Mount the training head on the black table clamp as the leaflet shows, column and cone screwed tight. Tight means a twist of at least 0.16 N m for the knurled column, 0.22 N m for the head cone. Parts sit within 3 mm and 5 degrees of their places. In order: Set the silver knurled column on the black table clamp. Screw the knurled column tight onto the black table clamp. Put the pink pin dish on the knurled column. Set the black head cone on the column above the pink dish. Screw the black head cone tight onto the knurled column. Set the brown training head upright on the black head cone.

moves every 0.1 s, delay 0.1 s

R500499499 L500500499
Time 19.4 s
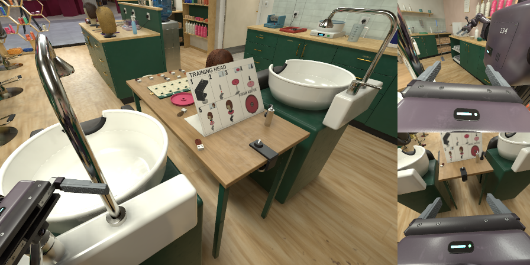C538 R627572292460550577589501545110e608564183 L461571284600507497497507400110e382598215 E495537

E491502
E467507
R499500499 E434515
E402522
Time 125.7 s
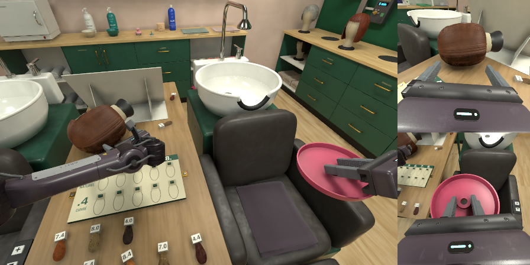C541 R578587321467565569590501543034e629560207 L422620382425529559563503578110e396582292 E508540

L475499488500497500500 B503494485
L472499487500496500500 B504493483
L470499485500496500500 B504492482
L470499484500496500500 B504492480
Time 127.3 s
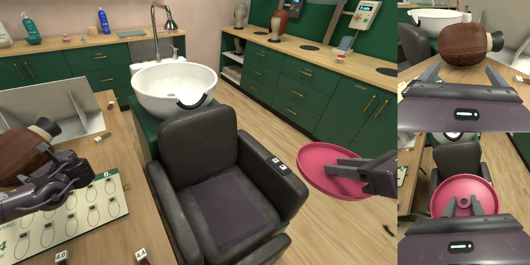C541 R578587322467565569590500543034e629560208 L367620349412529538541502591110e373569258 E508540

L473499478500496500500 B504492481
L475498479500496500500 B504493482
L477499480500496500500 B504493483
L480499482500497501500 B503494485
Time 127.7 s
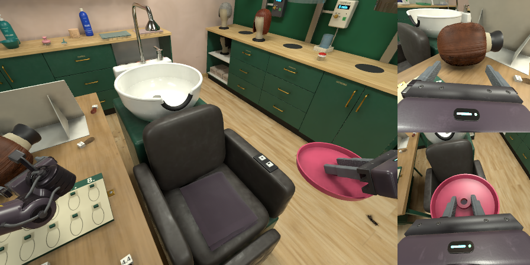C541 R578587322467565569590500543034e630560207 L357620341411529534536502593110e372567256 E508540

L483499484500497501500 B502495487
L484498486501497500500 B502495489
L486499487 B502496491
L490499490500498500500 B502497493
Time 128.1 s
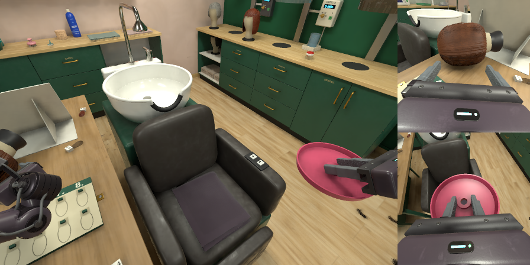C541 R578587322467565569590500543034e630560208 L350620335409529531533502594110e372568254 E508540

L493500493 B501498494
L495499495 B501498496
L497499497
hold
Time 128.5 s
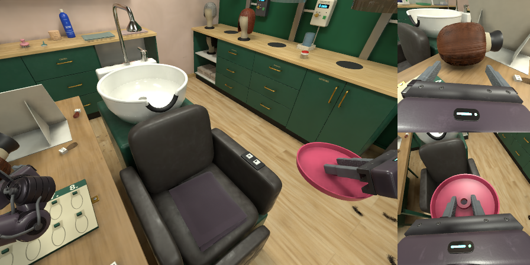C541 R578587322467565569590500543034e630560207 L349620333409529530532502595110e372569254 E508540

L500500499
hold
L500499499
hold
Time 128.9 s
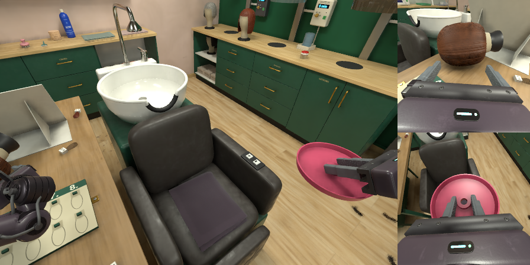C541 R578587322467565569590500543034e630560207 L349620333409529530532502595110e373569254 E508540

hold
E502500
E517498
E545494
E579489
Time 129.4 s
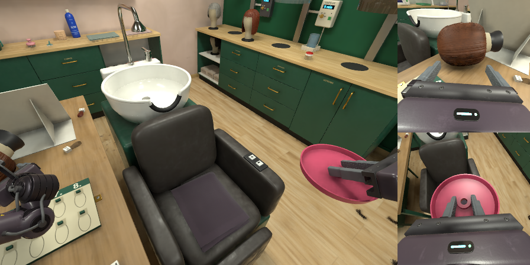C540 R588587312474565572594500533034e627561193 L361620349413529539542502591110e376569268 E514539

E609485
E628482
E633481
E623483
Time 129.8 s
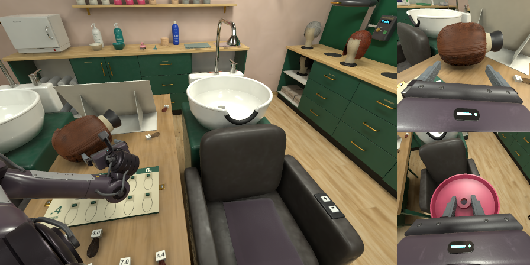C536 R619589255515565575598500480034e591562133 L443622403445529579583502556110e414571326 E546534

E600486
E565491
hold
hold
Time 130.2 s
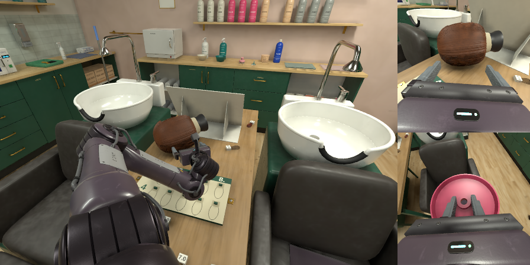C533 R621590221535565568589500454034e561563111 L493623412469529591595502531110e444572346 E561532

hold
hold
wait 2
L502499501502499496500
L505498502504498492500
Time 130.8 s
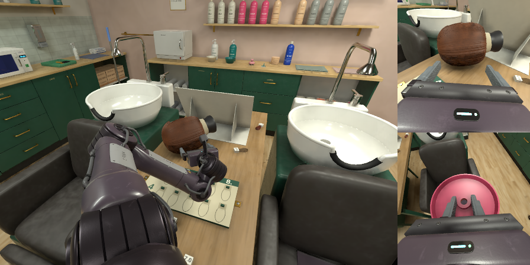C533 R621590219536565567588500452034e559563111 L496623412471529591595502530110e446572347 E562532

L507497503505497488500
L509497505506497485500
L511497505507497484500e499501500
L511497505508496484500
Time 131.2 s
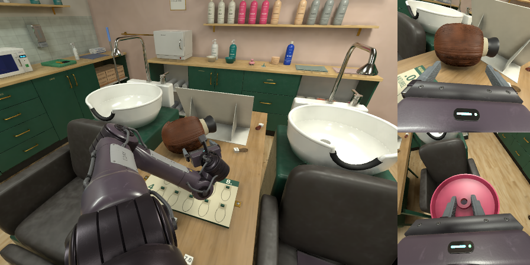C533 R621590219536565567588500452034e559563111 L500622414472527592592480534110e447572347 E562532

L511497505508496483500
L511496505508496482500
L511497505507496483500
L511497505507497483500
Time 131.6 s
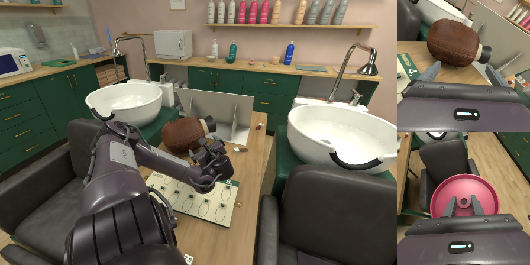C533 R621590219536565567588500452034e559563110 L505621417472522593581454535110e448570348 E562532

L511497504507497483500
L511497505508496483500
L511497505508496483500
L511497505507496483500
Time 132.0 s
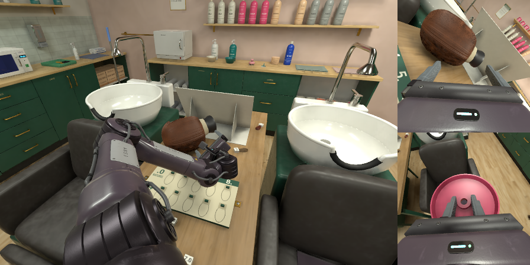C533 R621590219536565567588500452034e559563110 L510620420472518594565431533110e450569349 E562532

L512497504507496483500
L512497504508497483500
L511496505508497483500
L510496505507496483500
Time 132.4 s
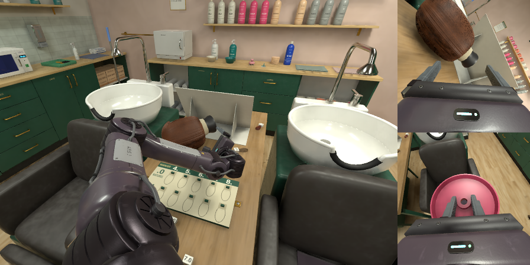C533 R621590219536565567588500452034e559563110 L516619423471514595540412526110e454569350 E562532

L511497504507496483500
L511497505508496483500
L510497505508496483500
L510497505507496483500
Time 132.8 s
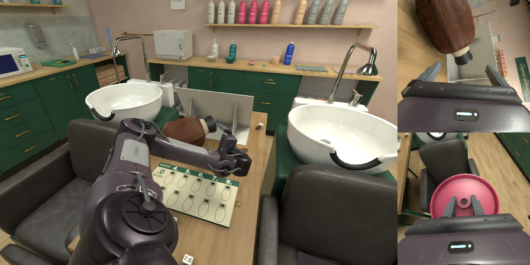C533 R621590219536565567588500452034e559563110 L520618425469512594518403518110e461571352 E562532

L510497505507496484500
L508498507507497485500
L502503513506498487500
L496508519504498491500
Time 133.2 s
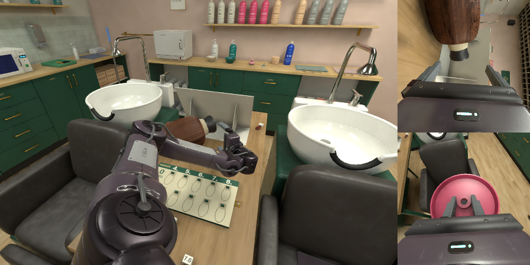C533 R621590219536565567588500452034e559563110 L524618430466509594491401507110e466574353 E562532

L491511521502499496500
L489512521
L489510519500500499500
L491508514
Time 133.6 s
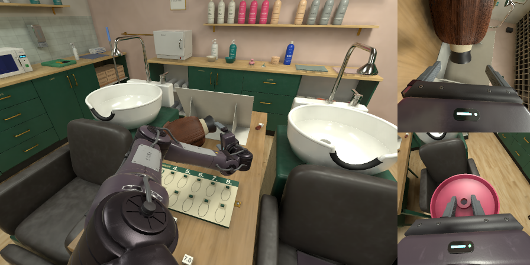C533 R621590219536565567588500452034e559563110 L520624439465509593487401505110e467578352 E562532

L495505507
hold
hold
L499498499
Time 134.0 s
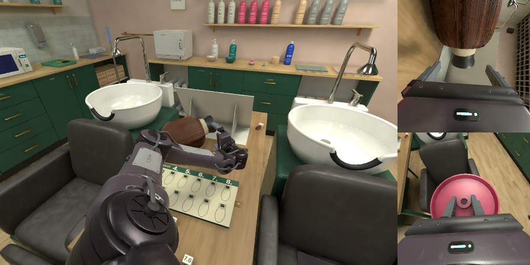C533 R621590219536565567588500452034e559563110 L519625441465509593487401505110e468579351 E562532

hold
hold
L500498498
L501498498
hold
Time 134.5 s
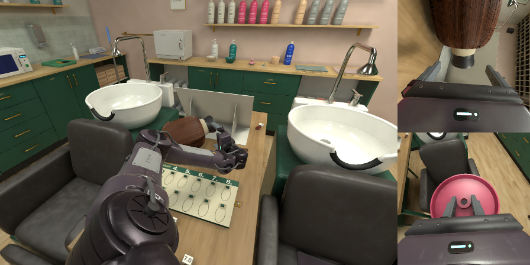C533 R621590219536565567588500452034e559563110 L519625441465509593487401505110e468579351 E562532

hold
hold
L496500506
L492501513501499500500
L490502518
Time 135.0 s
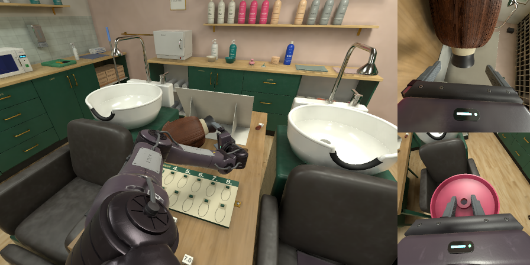C533 R621590219536565567588500452034e559563110 L518625443465509593487401505110e468580351 E562532

L490503520500499499500
L490502519500499499500
L491501517
L491501516
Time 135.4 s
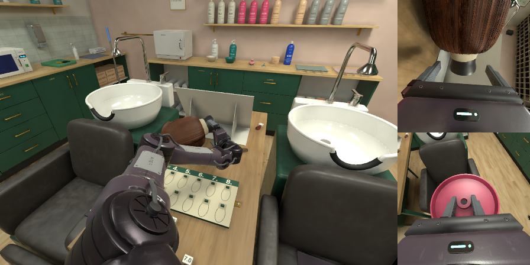C533 R621590219536565567588500452034e559563110 L514626452463509593486401504110e470583351 E562532

L490501516
L489501516
L490501516
L491501516
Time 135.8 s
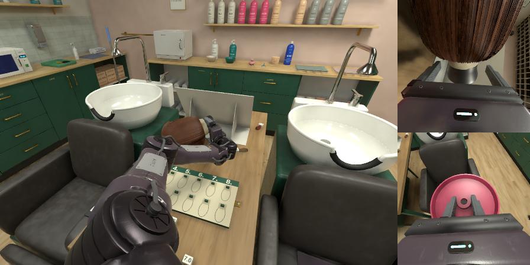C533 R621590219536565567588500452034e559563110 L509628461464509593486401504110e473585350 E562532

L490500515500500500460
L491500513500500500460
L493499511500500499460
L496499506
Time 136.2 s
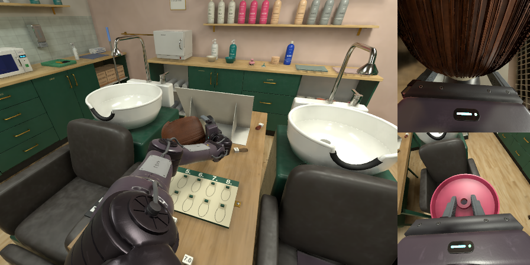C533 R621590219536565567588500452034e559563110 L506628467463509593486401504100e477586350 E562532

L498499501500500500460
L499498499501500500460
L499498499501500500490
L499497498500500501490
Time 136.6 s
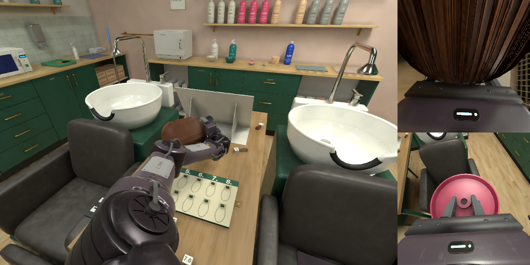C533 R621590219536565567588500452034e559563110 L505629468464509593485401503081e478587349 E562532

L499496497500500501490
L498496498500500501490
L499496498500500501490
L499496498499500502490
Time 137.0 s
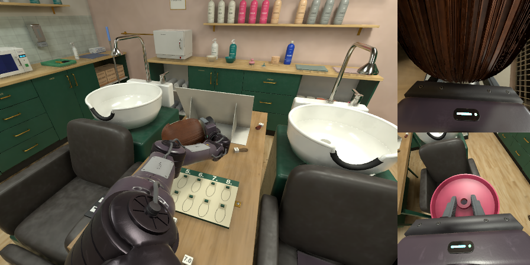C533 R621589219536565567588500452034e559563110 L505629468464509593484401503075e478587349 E562532

L500496498499500502490
L499496498500500502490
L499497498500500502490
L499497498500500502490
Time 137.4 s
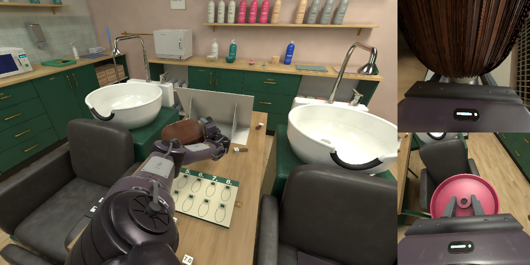C533 R621590219536565567588500452034e559563110 L505629468464509593484401503070e477587349 E562532

L499497498500500502490
L500496497499500503490
L501494495499500505490
L502492493499500508490
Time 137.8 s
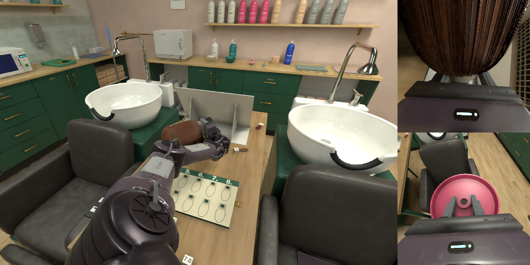C533 R621590219536565567588500452034e559563110 L506629467464509593485401504067e477586349 E562532

L503491490498501511490
L505490488498501513490
L504489487498502514500
L503489488498502514500
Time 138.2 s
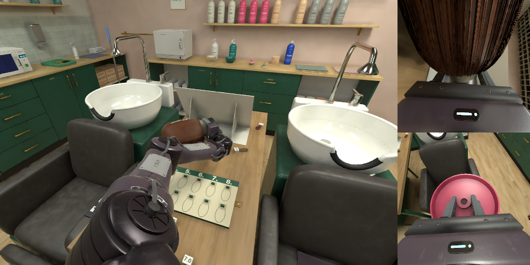C533 R621590219536565567588500452034e559563110 L508625463464505593502400506063e474583350 E562532

L502490487497502515490
L501491486497502516500
L500491486498501517500
L500492486498502517500
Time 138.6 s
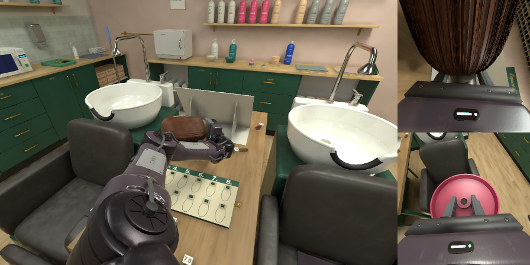C533 R621590219536565567588500452034e559563110 L509623458465501594524403510060e470579351 E562532

L500492486497502517490
L500492486497502517500
L500492485497502517500
L500492486498501517500
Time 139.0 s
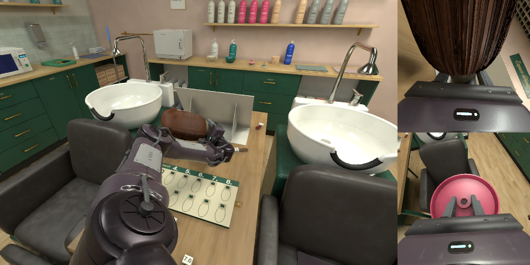C533 R621590219536565567588500452034e559563110 L509621453468497595544411512059e466574352 E562532

L499492486498501517500
L498492487497502517500
L496492487497502517500
L495493487497502517490
